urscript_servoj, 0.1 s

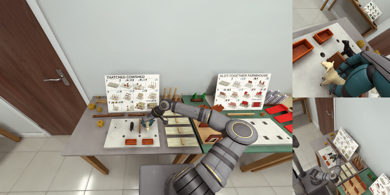R joints -119 -69 -91 118 -44 51 -48, 395 142 64, 0 0 -100, -2 100 0, 17, tips 12 23 104, 20 52 105, 5 53 106. Torso joints 483. Base. Camera 23 157 662, 74 -2 -68, -2 -100 0
servoj([-2.0688, -1.1985, -1.5909, 2.0636, -0.7689, 0.8890, -0.8424])
rq_move(202)
set_thumb([0.012, 0.023, 0.104])
set_index([0.020, 0.052, 0.105])
set_middle([0.005, 0.053, 0.106])
set_torso([0.483])
set_base([0.000, 0.000, 0.0000])

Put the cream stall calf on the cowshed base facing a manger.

rq_move(207)
set_thumb([0.012, 0.022, 0.104])
set_index([0.020, 0.053, 0.105])
set_middle([0.005, 0.054, 0.106])
set_base([0.000, 0.000, 0.0001])
